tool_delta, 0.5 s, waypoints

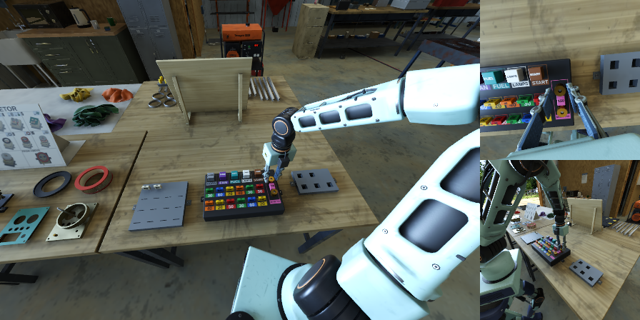R 134 562 376, 0 100 1, 97 0 26, 35. Base. Camera 655, 0 77 64, 100 0 0

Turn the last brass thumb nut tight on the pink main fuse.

R500500500500500501486 B500500500
